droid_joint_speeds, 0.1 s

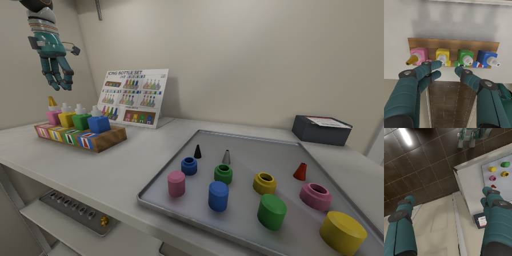R joints -16 141 45 87 -44 96 117, 398 -317 367, 0 0 -100, 0 100 0, 126, tips 0 -75 146, 12 74 147, -12 74 147. L joints 62 122 -70 77 -61 82 -100, 264 695 194, 1 0 -100, 31 -95 0, 25, tips 0 22 146, 12 -20 146, -12 -21 147. Torso joints 474. Base. Head 39 20. Camera 180 58 207, 73 59 -34, 63 -78 0

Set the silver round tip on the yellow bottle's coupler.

[0.00, 0.00, 0.00, 0.00, 0.00, 0.00, 0.00, 0.00, 0.000, 0.000, 0.000, 0.000, 0.000, 0.000, 0.000, 0.000, 0.000, -0.04, 0.05, 0.24, 0.80, -0.11, -0.19, 0.78, 0.80, 0.000, 0.000, 0.000, 0.000, 0.000, 0.000, 0.000, 0.000, 0.000, 0.000, 0.000, 0.000, 0.00, 0.00, 0.00]
